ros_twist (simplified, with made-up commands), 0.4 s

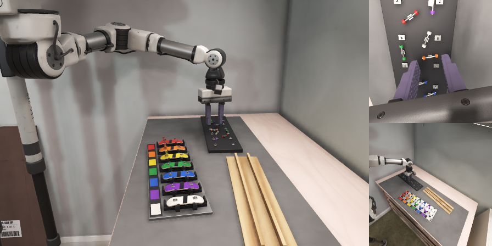R 745 186 64, 0 0 -100, -99 -11 0, 34. Base. Camera 500 -749 375, 13 94 -31, 99 -15 -2

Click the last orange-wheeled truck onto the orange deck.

twist: {linear: {x: 0.002, y: 0.000, z: -0.014}, angular: {x: 0.00, y: 0.00, z: -0.08}}
gripper: {position: 0.034}
cmd_vel: {linear: {x: 0.000, y: 0.000}, angular: {z: 0.000}}
